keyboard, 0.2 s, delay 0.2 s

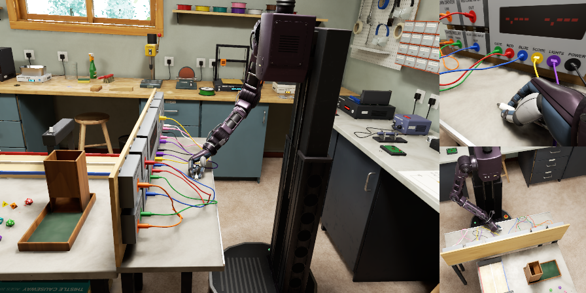R -60 601 1153, 3 80 -60, -98 -9 -17, 3, tips 17 28 105, 14 51 106, 5 36 62, -8 34 55, -18 33 50. Base. Camera 611, 2 38 93, 100 -6 0

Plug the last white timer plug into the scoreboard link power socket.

> d6 r11 e3 x3 thumb 0 9 -3 index 1 -10 -3 middle 0 0 -2 ring 0 0 -1 little 0 0 -1
